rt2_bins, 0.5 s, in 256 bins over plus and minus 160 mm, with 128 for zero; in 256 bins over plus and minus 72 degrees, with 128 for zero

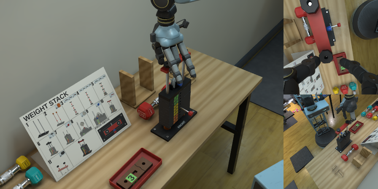R 675 231 378, -3 0 -100, -100 -5 3, 44, tips 0 -36 176, 30 120 161, 0 31 178, -30 119 162. Camera -248 825 1186, 67 -35 -66, -49 -87 -4

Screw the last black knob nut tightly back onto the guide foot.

0 136 123 128 128 128 130 184 128 131 128 128 131 125 128 128 128 128 131 125
